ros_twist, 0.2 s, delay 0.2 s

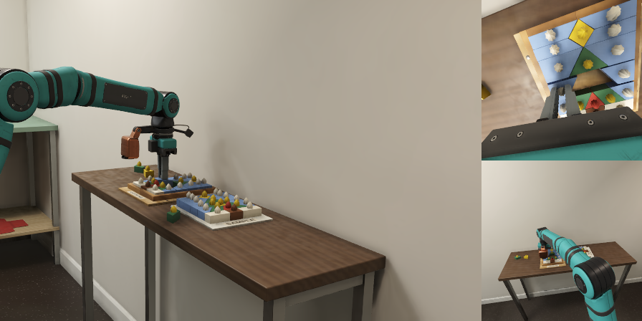R 709 470 48, 0 0 -100, 17 -99 0, 14. Camera 312 -1240 437, 35 92 -19, 93 -36 3

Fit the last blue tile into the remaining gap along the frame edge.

twist: {linear: {x: 0.000, y: 0.002, z: 0.002}, angular: {x: 0.00, y: 0.00, z: 0.00}}
gripper: {position: 0.007}
